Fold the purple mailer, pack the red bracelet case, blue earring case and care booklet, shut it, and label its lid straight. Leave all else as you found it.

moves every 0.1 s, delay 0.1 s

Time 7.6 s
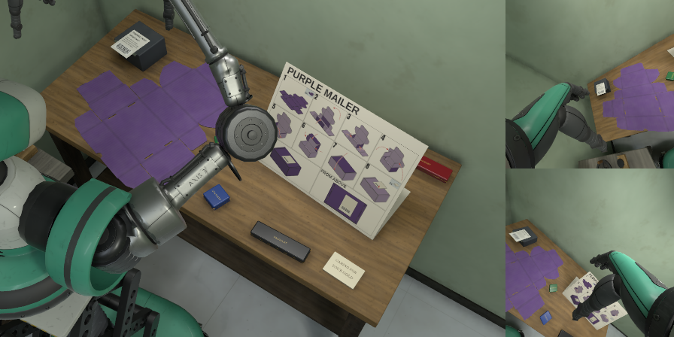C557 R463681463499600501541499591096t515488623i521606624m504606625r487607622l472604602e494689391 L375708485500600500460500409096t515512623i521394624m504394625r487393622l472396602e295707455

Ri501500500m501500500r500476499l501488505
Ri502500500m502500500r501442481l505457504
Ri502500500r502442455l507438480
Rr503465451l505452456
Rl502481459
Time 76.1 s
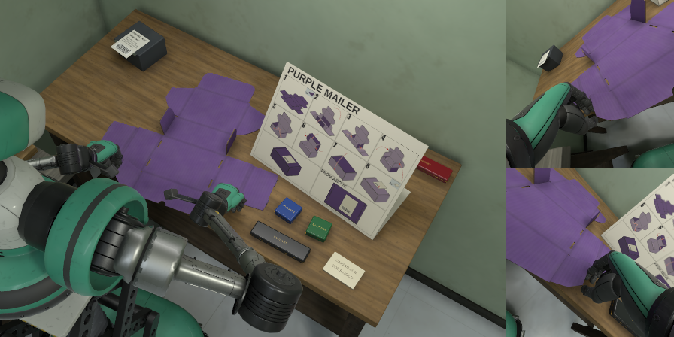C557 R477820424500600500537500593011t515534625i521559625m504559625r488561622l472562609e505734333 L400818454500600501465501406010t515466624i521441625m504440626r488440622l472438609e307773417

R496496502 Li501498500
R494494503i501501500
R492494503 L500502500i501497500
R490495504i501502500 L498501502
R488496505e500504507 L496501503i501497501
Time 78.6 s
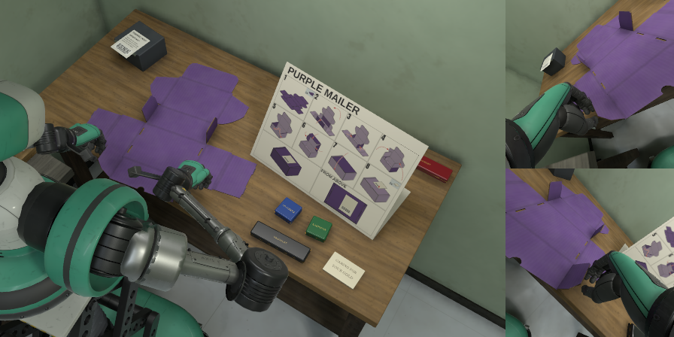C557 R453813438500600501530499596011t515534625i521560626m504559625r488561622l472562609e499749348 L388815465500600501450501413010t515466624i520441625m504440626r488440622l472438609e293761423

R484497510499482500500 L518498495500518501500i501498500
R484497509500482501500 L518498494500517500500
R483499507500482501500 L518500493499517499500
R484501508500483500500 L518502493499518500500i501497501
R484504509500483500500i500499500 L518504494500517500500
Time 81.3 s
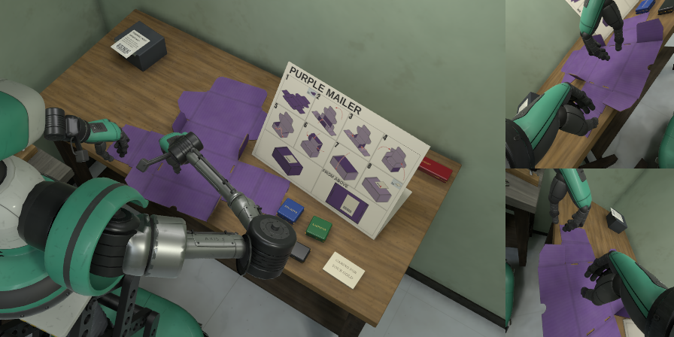C557 R447802450501600500453500588022t515529625i521565626m504565625r488566622l473568609e504738360 L403806458500600500418500442014t515468625i521438626m504438626r488438622l473436609e299759433

R532498515500484500500t501498500i500501500m500501500r500501500l500501500 L497507496500480500500t500499500i500501500r500501500
R532498516500483500500t501494500i500506500m500507500r500506500l500506500 L497508495500481500500i500501500m500501500
R531499516500482500500t500499500i500501500m500501500r500501500l500501500 L497509495500481501500t500499500r500501500l500501500
R525507513500481500500t500494500i500506500m500506500r500506500l500506500 L498511496500481501500i500501500m500501500
R519516511500480501500 L499514496501482500500
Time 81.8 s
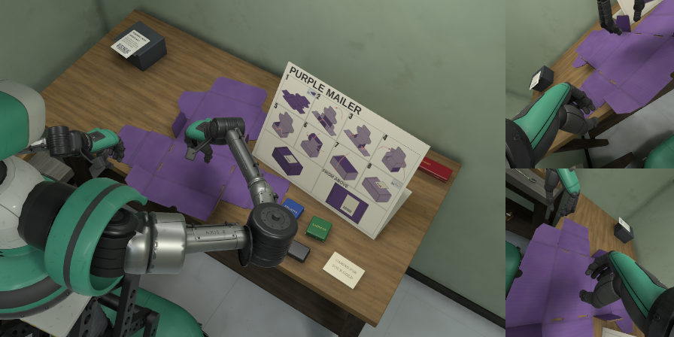C557 R464801458500600500429500570033t515523625i521571626m504571625r488572622l473574609e504735365 L402810456500600500444500417012t515467625i521440626m504439626r488439622l473437609e303767425

R510529507500480501500 L502520495501488500500e511511490
R502537505501481500500 L505522495500494500500
R498538502500486499500 L505515497
R498531501500491499500
R499525500
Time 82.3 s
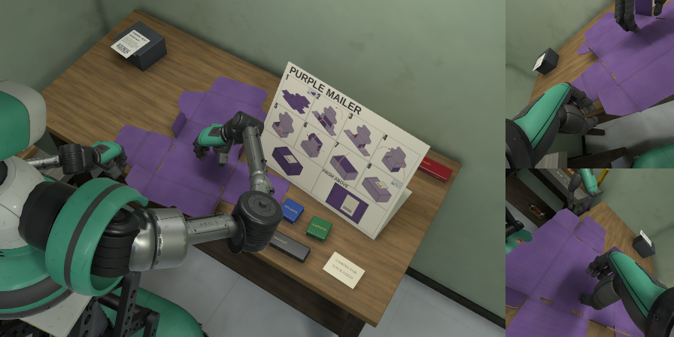C557 R469816463499600500410500543042t515518625i521575626m504575625r488576622l473578609e497743376 L403819454500600500461500408011t516466624i521440626m504440625r488440622l473438609e308772420

R500519500
R500510499 L500500500
hold
R501510498500499500500
Rt499502499
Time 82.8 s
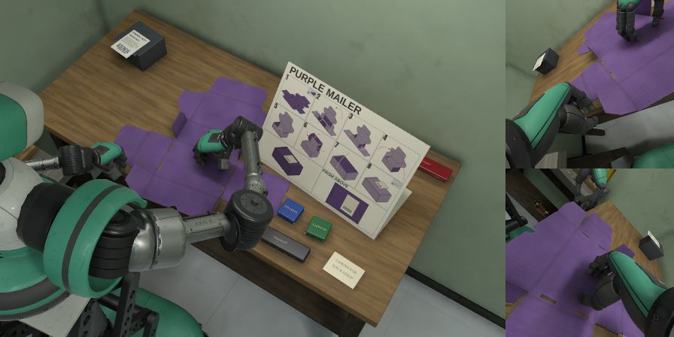C557 R468822463500600500408500540043t516517625i521574625m504575625r488576622l473578609e494746378 L403819453500600501461501408011t516466624i521440626m504440625r488440622l473438609e308772420

hold
hold
R501510498t498503500i500502500
Ri500501500 L501500502
Rt499507500i500497500m500499500
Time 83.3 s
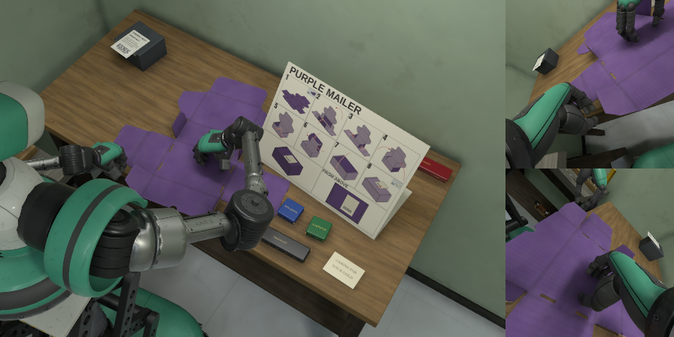C557 R468822463499600501408499539043t516517624i521575625m504575625r488576622l473578609e494746378 L403819454500600501461501408011t516466624i521440626m504440625r488440622l473438609e308772420

Rt500513499i500494500m500497500 L501500502
Rt500519497i500491499m500495499
Rt500518497i500492499
Rt500508499i500495500m500499500
Rt499487502i500503501m500504501r500499500l500499500
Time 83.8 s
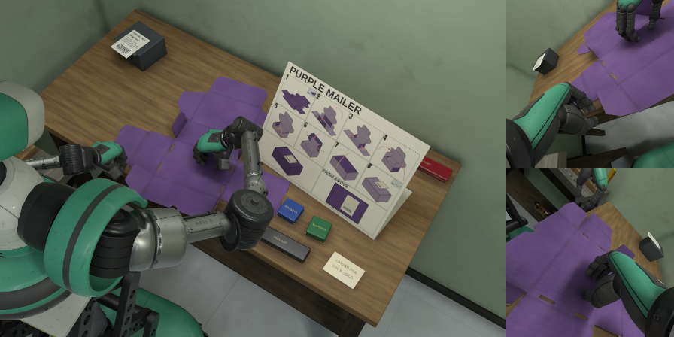C557 R468822463499600501408499539024t516532622i521572624m504571624r488576622l473578609e494746379 L403819454500600500461501408011t516466624i521440626m504440626r488440622l473438609e308772420

R504507497i500505501l500500501
R504506497t499486502i500506501m500504501l500500501
Rt499487502l500501500e501497501
Rt499488502i500504501m500502501r500501500l500500499
Rt499487502
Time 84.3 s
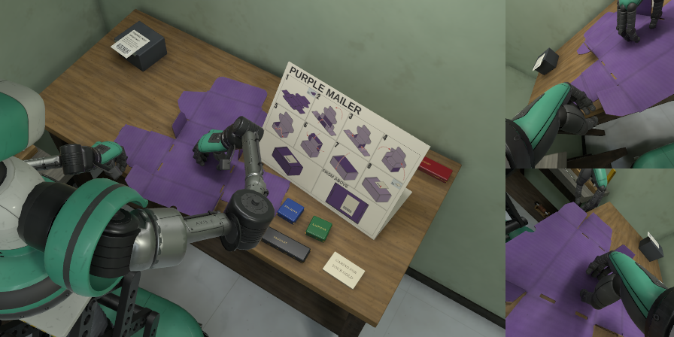C557 R468822463499600501408499539035t515524623i521574625m504575625r488575622l473578610e494746378 L403819454500600500461501408011t516466624i521440626m504440625r488440622l473438609e308772420

Rt499487501i500504501
Rt499487501i500504501 L505499499
Ri500504501 L511497497
L516495495500502501500
Ri500505500 L518493494500506501500
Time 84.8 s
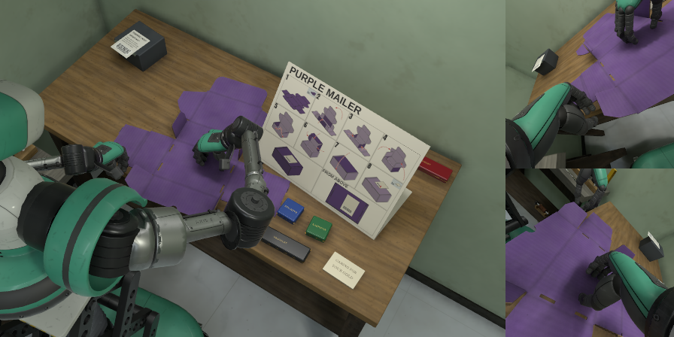C557 R468822463500600501408499539043t515517625i521574626m504575625r488576622l472578609e494745379 L405819453500600500461500408011t516466624i521440626m504440625r488440622l473438609e310773420

Rt500493500 L519491494500511500500
Rt500494500 L521492492500516500500i501500500
L521495492500519500500i501499500
Rt500496500 L521500492499520500500
Rt500497500 L521505492499519501500
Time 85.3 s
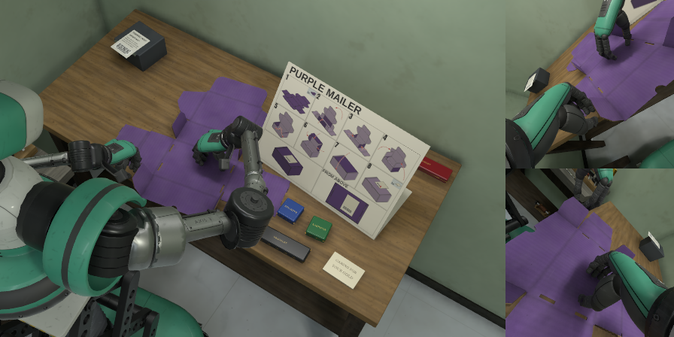C557 R468822463500600501408500539046t515515624i521576625m504575625r488576622l472578609e494745379 L414813450500600502442502418010t515466625i520443625m504440625r488440622l473438609e315773424

Rt500498500 L521502494500519500500i501498501
Rt500498501i500502501 L520503494500519500500
Rt500499501 L519506495499519500500
L519509495499517500500e510495513
Rt501500500 L518513495500515500500i500499500
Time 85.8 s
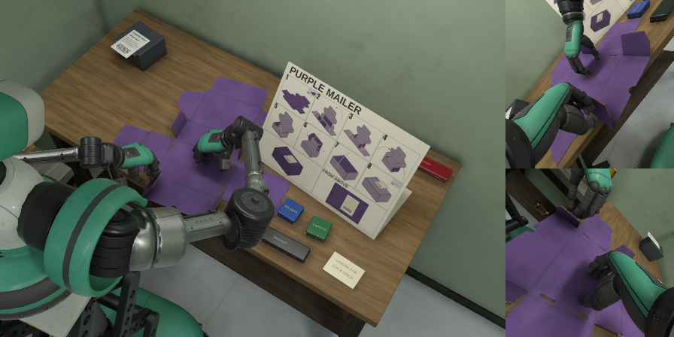C557 R468822463500600501408499539046t515516625i521576626m504576626r488576622l472578609e494745379 L425816446499600501417500444011t515466625i521441626m504440625r488440622l473438609e320772430

Ri499501500 L513516497500510500500
Rt501501500 L507516498500505499500
L504511499
Rt501501500i499500500m500499500
Rt501502500i500499500 L500506499499500501500i500496501
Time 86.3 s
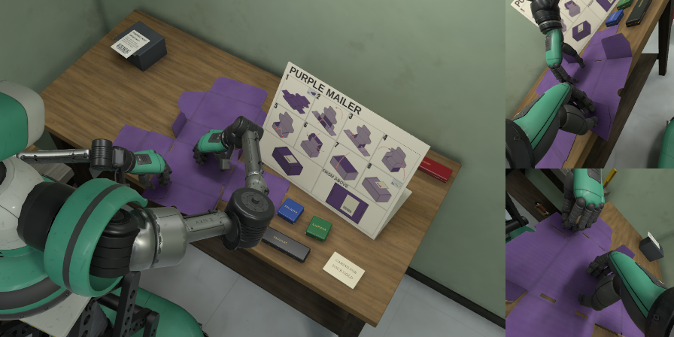C557 R468822463500600501408499539046t515516625i521577626m504576626r488576622l472578609e494745379 L431822445501600501410501457010t515466625i521443624m504440625r488440622l473438609e324771432

hold
Rt501503500 Li500495502
R501496498t501504500 Li501494502
R501476498i500498500m501499500
R503460497500505500500t500502500 Li501492503
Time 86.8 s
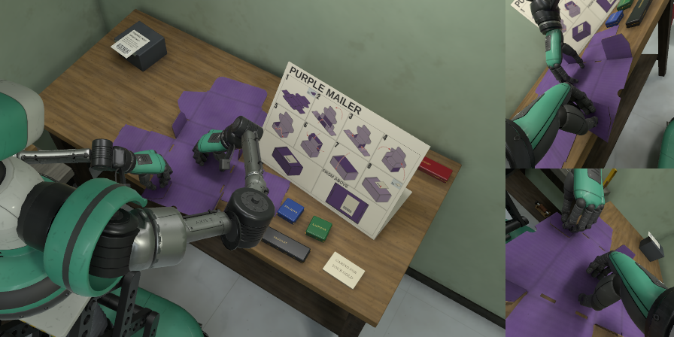C557 R468821462500600500408500539043t515517625i521576626m504576626r488576622l472578609e495745378 L431822445501600501409501458009t515466625i521444624m504440625r488440622l473438609e324771432

R505461491500511500500t499500500m500500499
R507472485500516500500t500505500i500495500m499495500r500494500l500494500 Li501490503
R509484482500518500500t501511498i500493499m499497500 Li501490503
R509493482499519500500t500502500i500497500m500499500r500498500l500498500 Li501489503
R509496482499520501500t499500500i500499500m500499500r500497500l500498500 L499506499
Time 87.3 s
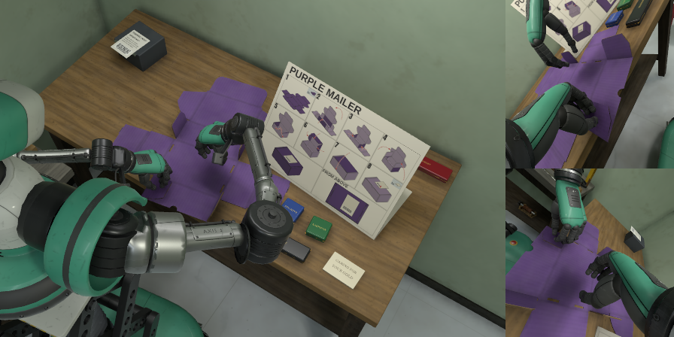C557 R471805457501600501418500557032t516524624i521571625m504572625r488571622l472573609e503737365 L431822445501600501409501458009t515466625i521444624m504440625r488440622l473438609e324771432

R509497481500520501500t500510498i500494499m500496499r500496500l500497500e510484471 Li501488503
R509497481500519500500t500501500i500497500m500498500r500497500l500498500e508484473
R509496482500519500500t500501500i500497500m500496500r500497500l500497500 Li501487503
R508497482500519500500t500501500m500499500
R509498482500519500500t501514496i500493498m500497499r500497500l500496500 Li501486504
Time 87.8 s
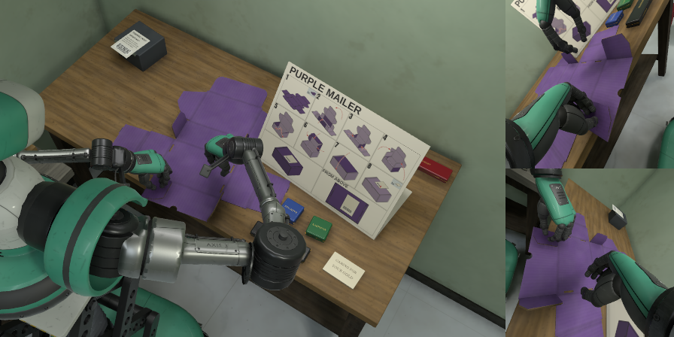C557 R476803447500600500444500583025t515528624i521566625m504569625r488567622l472570609e508730350 L431822445501600501409501458009t515466625i521443625m504440625r488440622l473438609e324771432

R509497482500519500500t500501500i500499500m500496500
R508497482500520500500t499498502i500499501r500498500l500497500 Li501485504
R508498482499520500500m500497501
R508500482499520500500t501508498i500495499m500498500r500498500l500498500 Li502484503
R508502482500520500500t500501500i500498500
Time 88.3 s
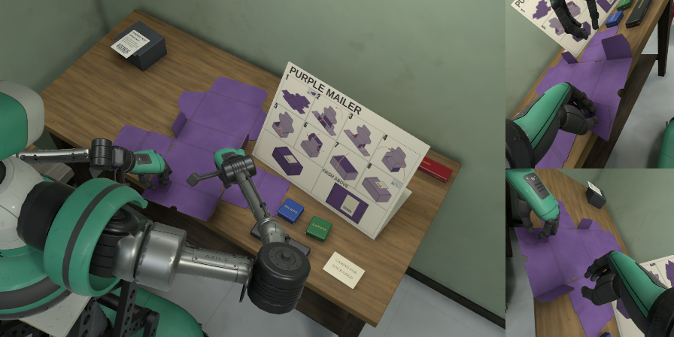C557 R480801437500600500477500597018t515531624i521563626m504564625r488564622l472566609e508724337 L431822445501600501409501458009t515466625i521443625m504440625r488440622l473438609e324771432

R507504482500519500500t500502500i500498500r500497500l500498500 Li502483503
R505507481500519500500t501507498i500496499m500497499
R503512481500520500500t500498500i500499500m500499500l500498500
R502516481500520500500t500506499i500496499m500498500 Li501482503
R500519485500517500500t499496502i500501501m500499501r500499500
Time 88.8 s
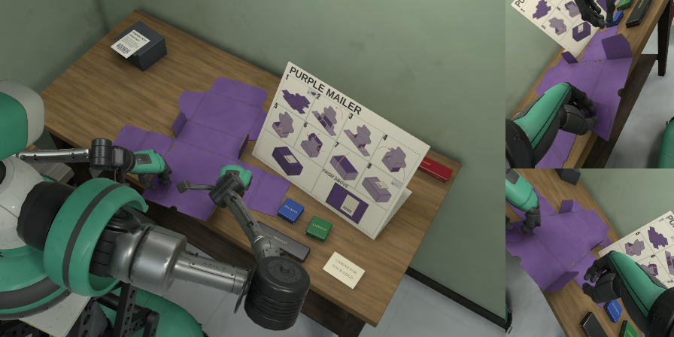C557 R482804426500600501513499599006t516538623i521558625m504561625r488561622l472563609e507720330 L431822445501600501409501458010t515466625i521443625m504440625r488440622l473438609e324771432

R497524490500512500500t500502500i500499500m500499500
R496521495500507500500t500496501i500502501m500499500 Li502482503
R498511499
Li502481504
hold
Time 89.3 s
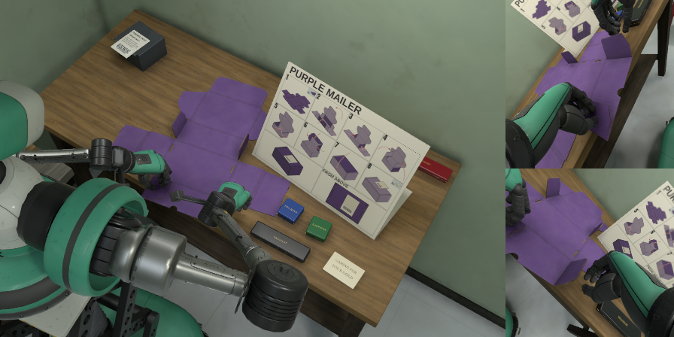C557 R481814421500600501532499595009t515535624i521559626m504560625r488560622l472562609e507724331 L431822445501600501409501458011t515466625i521441625m504440625r488440622l473438609e324771432

hold
Li501482503
R502501501
R503502501
hold
hold
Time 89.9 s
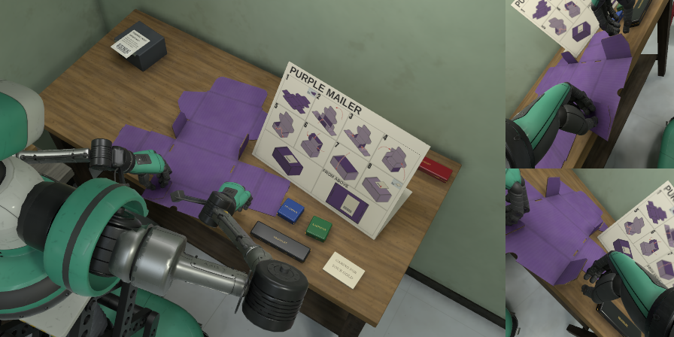C557 R481814422500600501531499595010t515534624i521559626m504560625r488560622l472562609e507724331 L431822445501600501409501458011t515466625i521441625m504440625r488440622l473438609e324771432

hold
R490499506499495501500
R479498511499490501500
R477498512500485500500 Li501482504
R481498511500482500500
R483499510500481500500
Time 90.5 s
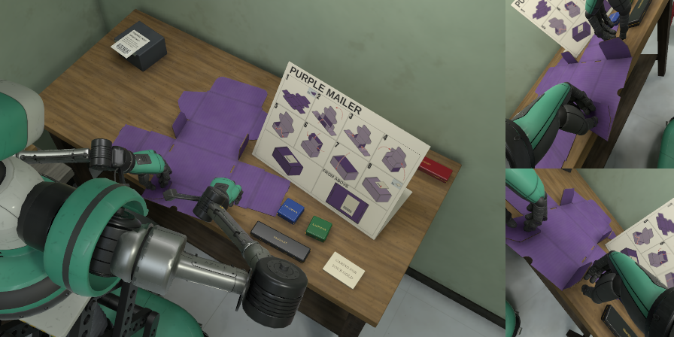C557 R474813425500600500519500598010t515534624i521559626m504560625r488560622l472562609e507727333 L431822445501600501409501458010t515466625i521441625m504440625r488440622l473438609e324771432

R483501511500481501500
R483504511500481501500i500501499 Li502481503
R483507511500481501500e501505515
R483511510500482500500
R485514509500485500500 Li502481502
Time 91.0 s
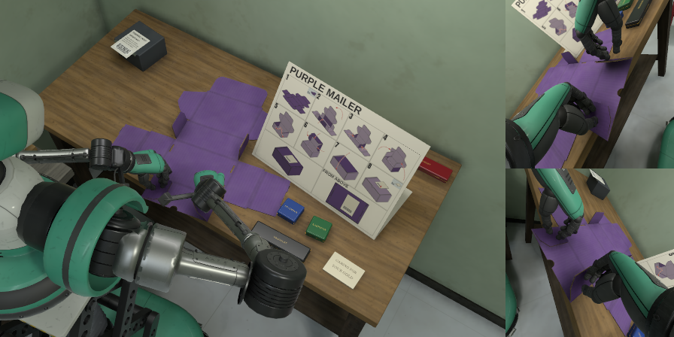C557 R465815430500600500483500599010t515534624i521558625m504560625r488560622l472562609e507730339 L431822445501600501409501458010t515466625i521441626m504440625r488440622l473438609e323771432

R490516506500490501500
R495515503i501501501
R499510501500499500500
hold
Ri501504502
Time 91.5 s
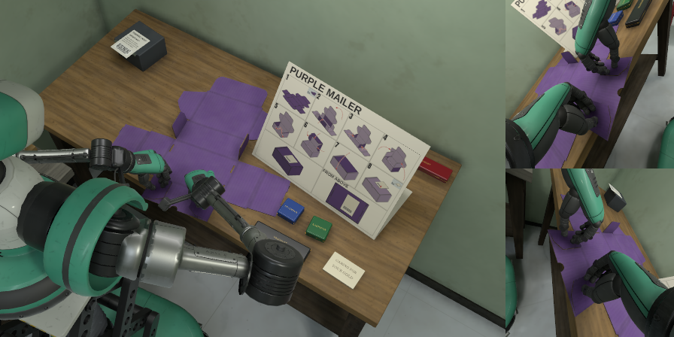C557 R460820433500600501468499595009t515534624i521557624m504560625r488560622l472562609e506734345 L431822445501600501409501458011t515466625i521440625m504440625r488440622l473438609e324771432

Ri500505502
R501503498t500499500i500507502m500501500r500501500l500501500 L500504500i501481503m500499500l500499500
R502493497i500508502 L499494500
R504481497t500498500i501509502m500502500r500502500l500502500 L498481501t500501500i501481503m500498500r500499500l500498500
R504472498m500501500 L497472502i500492501
R504469497t500498500i500504501m500502500r500502500l500502500 L495469501t500502500i499505500r500498500l500498500
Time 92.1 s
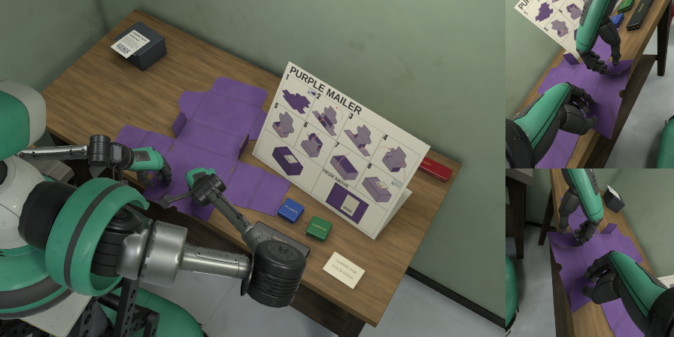C557 R461815432500600500468500595015t515533624i521564626m504561625r488561622l472564609e507732343 L430817445500600501409500458021t515467625i522422628m504439625r488439622l473436609e323771433

R503469497i500499499m500501500 L494469500i499514498m500499500
R503472498i499497499 L495471500i499515497
R502484499i500496499 L498482501
R501494500
Ri500499500
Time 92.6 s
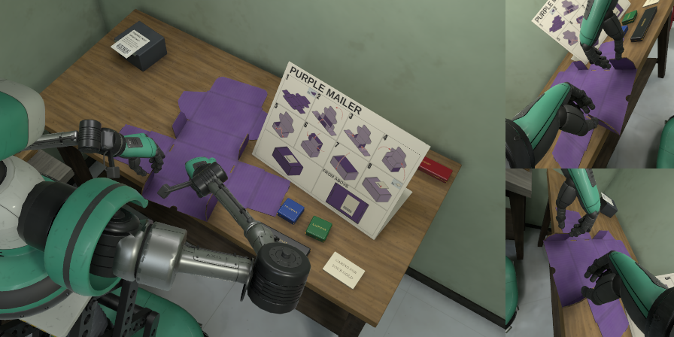C557 R462802431500600500468500595016t515531624i521563626m504562625r488563622l472565609e508725339 L428804445500600501410500457016t515468624i521437625m504438625r488437622l473435609e322768436

R500500500
hold
hold
R499500499 L499500499
L499500498
hold
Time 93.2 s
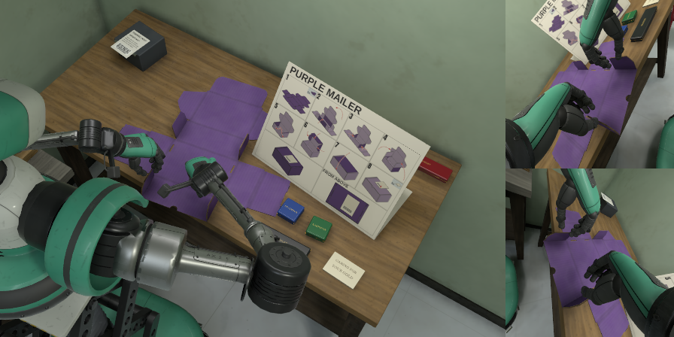C557 R462802431500600500468500595016t515531624i521562626m504562625r488563622l472565609e508725339 L428804445500600501410500457016t515468624i521437625m504438625r488437622l473435609e322768436

R499500500
hold
hold
hold
Re499504497
Re498508495
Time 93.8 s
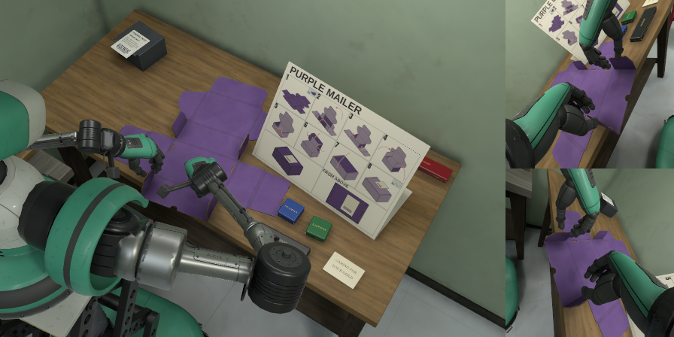C557 R462802431500600500468500595016t515531624i521562626m504562625r488563622l472565609e508725339 L428804445500600501410500457016t515468624i521437625m504438625r488437622l473435609e322768436

Re497510494
Re496511494
R500499500e496511494
Re495512494 L500500500
Re495513493
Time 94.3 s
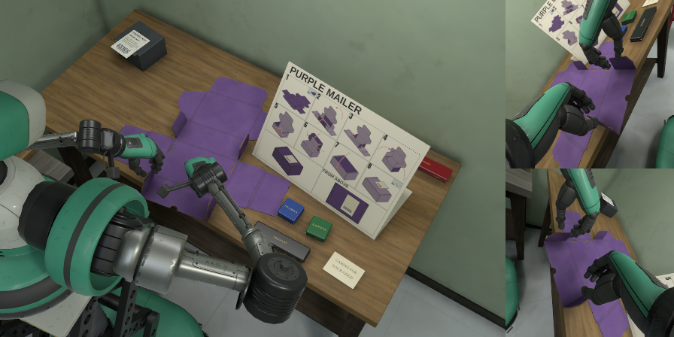C557 R462802431500600500468500595016t515531624i521562626m504562625r488563622l472565609e507730336 L428804445500600501410500457016t515468624i521437625m504438625r488437622l473435609e322768436

Re494513493
Re493515493
Re492516493
Re490519492
hold
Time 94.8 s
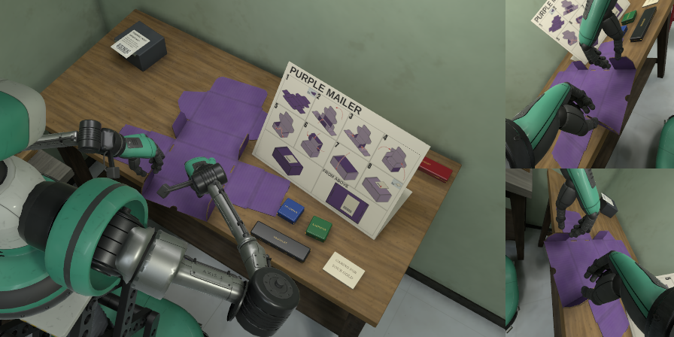C557 R462802431500600500468500595016t515531624i521562626m504562625r488563622l472565609e503737332 L428804445500600501410500457016t515468624i521437625m504438625r488437622l473435609e322768436

hold
Re498503499
hold
hold
R503500499500492500500t500498500i500501500m500501500r500501500l500501500 L498500501500507500500t500502500i500499500m500499500r500498500l500499500
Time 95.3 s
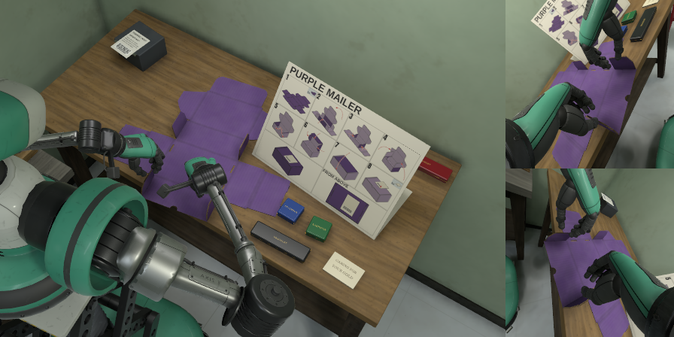C557 R462802431500600500468500595016t515531624i521562626m504562625r488563622l472565609e501741331 L428804445500600501410500457016t515468624i521437625m504438625r488437622l473435609e322768436

R505500499500485500500t500497500i500503500m500503500r500503500l500502500 L495500503500515500500t500503500i500498500m500497500r500497500l500498500
R507500500500482500500 L494500505500518500500l500498500
R507500499500482501500t500498500m500502500l500502500 L495500504500518500500t500502500i500498500r500498500l500498500
R507500498500482501500t500498500i500502500m500502500r500502500l500502500 L495500504500518500500t500502500i500498500m500498500r500498500l500498500
R507500498500482500500t500498500i500502500m500502500r500502500l500503500 L494501504500518500500t500502500i500498500l500498500
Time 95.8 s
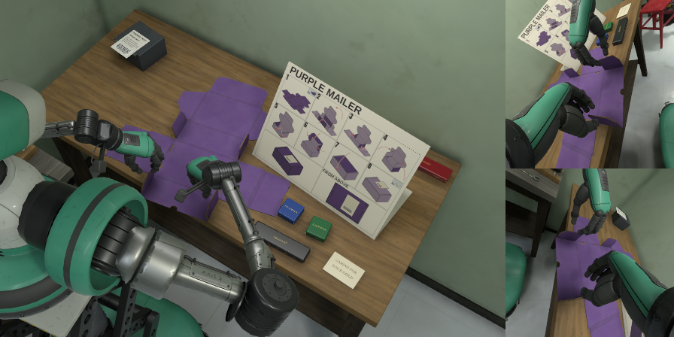C557 R465802431500600500444500583022t515528624i521565626m504565625r488566622l472568609e503738332 L426804446500600501401500484021t515471624i521435625m504435626r488434622l472432609e318764440

R507500499500481500500t500498500i500502500m500502500 L494500504500518500500t500503500i500498500m500498500r500498500l500498500
R507501499499481500500t500498500i500502500m500502500r500502500l500502500 L494500504500518500500i500498500m500498500r500498500l500498500
R507502499500482500500t500498500i500502500m500502500l500502500 L495501504499518500500t500502500i500498500m500498500r500498500l500498500
R507503499500482501500t500497500i500502500m500502500r500502500l500502500 L495503505499518500500t500502500i500498500m500498500r500498500l500498500
R506507499500482501500i500502500m500502500r500502500 L495507504500518500500t500502500i500498500m500498500r500498500l500498500
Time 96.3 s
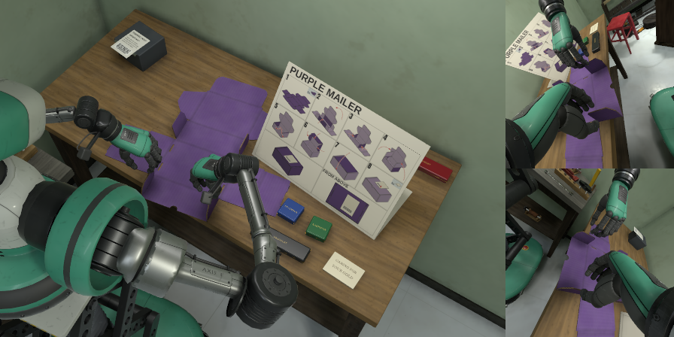C557 R468803430500600500419500559028t515525624i521569626m504569625r488569622l472571609e503740336 L423805448500600500401500517028t515475624i521432625m504432626r488431622l472429609e316758446

R506512499500484500500t500499500i500501500m500501500 L495513503500516500500t500501500i500499500m500499500r500499500l500499500
R504521499500490500500 L497521502500510500500
R501526500t500502500i500497500m500498500r500498499l500498500 L499527501t500498500i500502500m500503500r500502500l500502500
R499522499t501507499i500496499 L497526501t501493499i500505500m500502500
R500512500t500502500i500498500r500498500 L497520501t501485497i500513498m500504499r500502500
